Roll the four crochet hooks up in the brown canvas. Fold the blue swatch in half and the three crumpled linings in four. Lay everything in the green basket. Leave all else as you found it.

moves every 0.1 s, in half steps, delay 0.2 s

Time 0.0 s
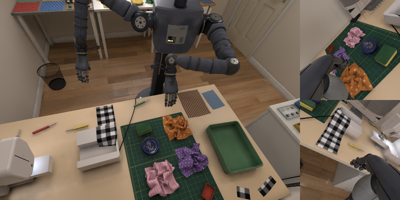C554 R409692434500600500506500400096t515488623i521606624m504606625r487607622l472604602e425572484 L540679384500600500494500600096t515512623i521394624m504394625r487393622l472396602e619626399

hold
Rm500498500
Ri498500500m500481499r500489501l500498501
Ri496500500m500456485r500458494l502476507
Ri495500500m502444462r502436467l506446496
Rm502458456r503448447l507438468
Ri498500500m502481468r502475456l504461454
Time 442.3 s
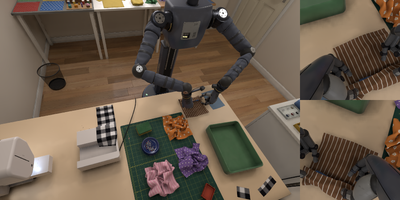C554 R593723407524575561522557421017t515524624i515570625m506543574r490541564l479539559e498661419 L620724415449575542481443580018t515476624i515430625m507457574r490460566l479461559e692654474

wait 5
R500500500499500498500 L499500498497500499500
R501498497496500497500 L500498496496500500500
R499498494495500498500 L500498496495500498500
R498496492492500497500 L499496494492500497500
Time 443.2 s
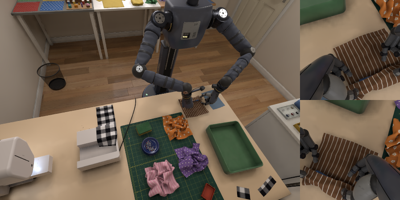C554 R593723407525575561523557421017t515524624i515569625m506543574r490541566l479539559e498661419 L620724415449576541481444581018t515476624i515430625m507456574r490460566l479461559e692654474

R497494495489500497500 L497494495489500497500
R496492497487500498500 L498492496487500496500
R496492500485500497500 L495492498487500496500
R496492502487500496500 L496492500487498498500
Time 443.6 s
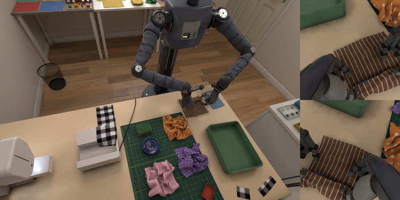C554 R593723406526579556524551417017t515524624i515569625m506543574r490541566l479539559e496660420 L620723413451579536480450584018t515476624i515430625m507456574r490460566l479461559e693654475

R494490501487500496500 L496490500487500498500
R494488501487500496500 L496488500487500496500
R496488502489500497500 L494488501487500496500
R496490502490500498500 L495490503490500498500
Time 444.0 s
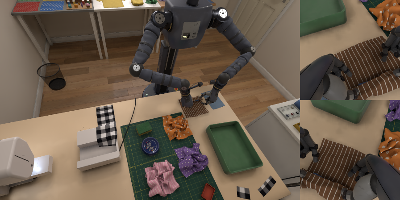C554 R592721405528584547525541412017t515524624i515569625m506543574r490541566l479539559e492660421 L619721413453584528479459589018t515476624i515430625m507456574r490460566l479461559e694654477

R496492502493500499500 L496494502493500499500
R498496501495500498500 L500496500495500498500
hold
hold
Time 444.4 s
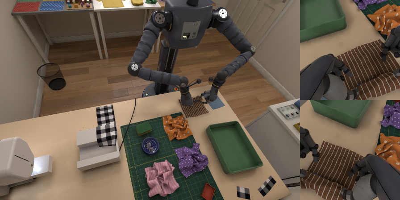C554 R591719405529586541525535410017t515524624i515569625m506543574r490541566l479539559e491660422 L618719413454586521478466591018t515476624i515430625m507456574r490460566l479461559e695655478

hold
L501500497t500495500i500504500
R501500497 L502500495
R503500492 L503498489t500495500i500504500
R505500488497500499500 L508498485497500499500t500497499
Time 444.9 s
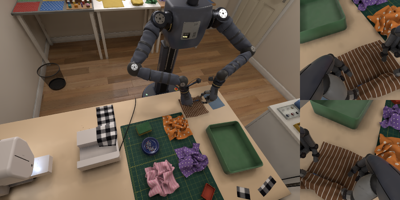C554 R591719405530586541526534409017t515524624i515569625m506543574r490541566l479539559e491660422 L618719412455587521478466591017t515475624i515431625m507456574r490460566l479461559e695655478

R505500488495500498500 L510500481t501492498i501508498m500500498r500500499l500500499
R504500487 L512502480497500499500t500498499i500503499m499500500r500500501l501500500
R506500486496500500500 L509500479497500499500t501493498i501507498m500500498r500500499l500500499e500492491
R508500485495500498500 L509500479497500499500t499504501i499496501m500500501r500500501l500500501
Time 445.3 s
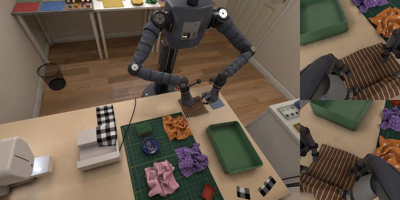C554 R592719403530587539526532409017t515524624i515569625m506543574r490541566l479539559e492660422 L620719409455587520478467592005t515467623i516438624m507456573r490460565l479461559e694654477

R506500486 L510500477497500499500t500498500i500502500m500501500r500500499l500499500
R505500484497500499500 L510500477496500500500t500494498i501506498m500500497r500500497l500499498
R505500484495500498500 L511500478t500503501i500498501m500500501r500500501l501500500
R506500486 L511502478497500499500
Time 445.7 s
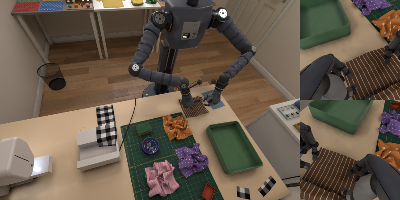C554 R594719399531588537526529408017t515524624i515569625m506543574r490541566l479539559e493661421 L622719404455588518478470593004t515467623i516439624m506457574r490460565l479461559e694653475

R506502486496500500500 L510502477497500499500m500500502r500500502l500500501
R506500486495500498500 L509502477497500499500m500500501l500500501
R506500486 L509502477497500499500i499499500
R506500486497500499500e506494495 L509504477497500499500
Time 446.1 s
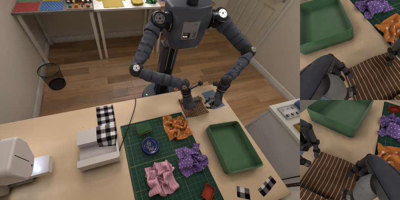C554 R595719396531589534526526407017t515524624i515569625m506543574r490541566l479539559e494661421 L624719399456588516478471593008t515469624i516436625m506456574r490460566l479461559e693653474

R506500486495500498500 L509506477
R505502484 L509508477497500499500
R506502486496502500500 L508510480
R506500486495502498500 L506514481
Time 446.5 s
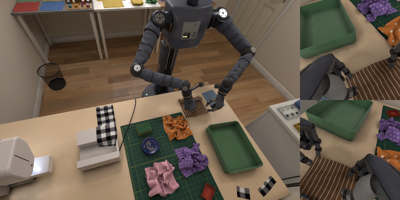C554 R596719393532589531527523406017t515524624i515569625m506543574r490541566l479539559e495660420 L626721394456589515478473594009t515470624i515436625m507457575r490460566l479461560e691653472

R506500486495500498500 L504518487497498499500
R506500486 L503520494
R507500487497500499500 L501520497
R503500489497500499500 L500518500
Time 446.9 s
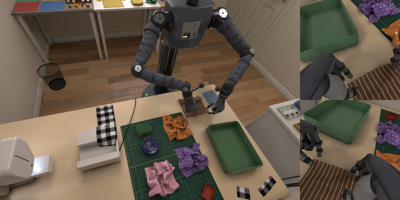C554 R597720389533590528526519406017t515524624i515569625m506543574r490541566l479539559e497661419 L628724390457589513477475594009t515470624i515436625m507457575r490460566l479461560e689655471

R503500492497500499500 L500514500
R502500495 L500510500
hold
hold
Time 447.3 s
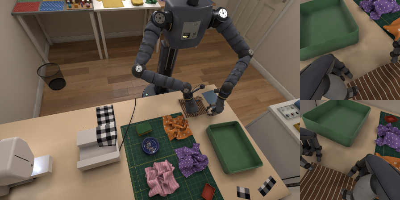C554 R598720387533590527527518405017t515524624i515569625m506543574r490541566l479539559e498661419 L628727390456589513477475594009t515470624i515436625m507457575r490460566l479461560e688656471

hold
L501500502
L500502504
L499502507
L498502510
L497502511
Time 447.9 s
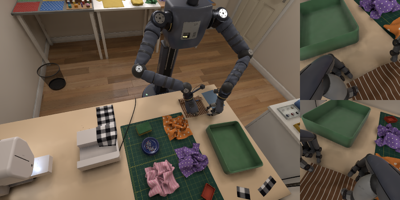C554 R598720387534590526527518405017t515524624i515569625m506543574r490541566l479539559e498661419 L628728390457589513477475594009t515470624i515436625m507457575r490460566l479461560e688657471

L496502509
L497502508e504494500
L497502508
hold
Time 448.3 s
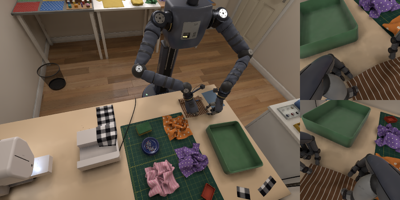C554 R598720387534590526527518405017t515524624i515569625m506543574r490541566l479539559e498661419 L627728392457589513477475594009t515470624i515436625m507457575r490460566l479461560e689657472

hold
hold
Lt500495500i501504500
L500502500
Lt500495500i501505500
